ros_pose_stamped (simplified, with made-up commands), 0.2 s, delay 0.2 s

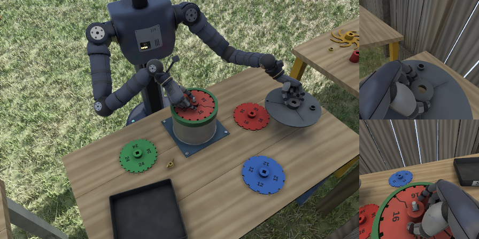R 496 71 194, 18 67 -72, 97 -26 0, 35, tips 15 12 125, 15 81 126, 7 44 74, -10 40 66, -21 40 59. L 632 513 133, 70 -23 -67, -31 -95 0, 30, tips 15 -17 124, 15 -78 125, 6 -45 63, -10 -42 56, -22 -42 51. Base. Camera 1188 -210 1022, -59 18 -79, 36 93 -6
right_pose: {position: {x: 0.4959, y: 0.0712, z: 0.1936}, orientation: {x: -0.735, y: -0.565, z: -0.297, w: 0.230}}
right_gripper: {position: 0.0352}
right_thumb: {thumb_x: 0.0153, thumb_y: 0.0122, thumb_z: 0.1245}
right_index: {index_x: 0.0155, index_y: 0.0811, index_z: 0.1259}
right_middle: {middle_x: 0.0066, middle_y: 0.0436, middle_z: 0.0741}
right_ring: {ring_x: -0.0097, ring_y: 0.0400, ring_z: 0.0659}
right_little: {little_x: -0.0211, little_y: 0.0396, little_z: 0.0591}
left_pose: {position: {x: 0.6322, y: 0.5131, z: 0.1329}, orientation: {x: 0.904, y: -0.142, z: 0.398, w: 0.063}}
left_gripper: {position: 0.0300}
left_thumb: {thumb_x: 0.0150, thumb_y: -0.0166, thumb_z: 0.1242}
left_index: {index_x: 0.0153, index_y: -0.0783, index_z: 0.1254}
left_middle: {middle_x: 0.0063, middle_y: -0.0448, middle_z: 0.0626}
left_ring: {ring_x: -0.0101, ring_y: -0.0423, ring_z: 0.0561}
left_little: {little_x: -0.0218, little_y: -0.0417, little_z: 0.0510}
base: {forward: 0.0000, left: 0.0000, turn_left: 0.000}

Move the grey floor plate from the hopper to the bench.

right_pose: {position: {x: 0.4951, y: 0.0705, z: 0.1943}, orientation: {x: -0.734, y: -0.566, z: -0.297, w: 0.230}}
right_thumb: {thumb_x: 0.0154, thumb_y: 0.0122, thumb_z: 0.1245}
right_index: {index_x: 0.0155, index_y: 0.0812, index_z: 0.1259}
right_middle: {middle_x: 0.0066, middle_y: 0.0437, middle_z: 0.0742}
right_ring: {ring_x: -0.0098, ring_y: 0.0403, ring_z: 0.0653}
right_little: {little_x: -0.0209, little_y: 0.0396, little_z: 0.0591}
left_pose: {position: {x: 0.6831, y: 0.5669, z: 0.0808}, orientation: {x: 0.915, y: -0.027, z: 0.402, w: 0.005}}
left_gripper: {position: 0.0151}
left_thumb: {thumb_x: 0.0197, thumb_y: -0.0499, thumb_z: 0.1143}
left_index: {index_x: 0.0192, index_y: -0.0445, index_z: 0.1156}
left_middle: {middle_x: 0.0063, middle_y: -0.0446, middle_z: 0.0628}
left_ring: {ring_x: -0.0105, ring_y: -0.0419, ring_z: 0.0566}
left_little: {little_x: -0.0213, little_y: -0.0412, little_z: 0.0513}
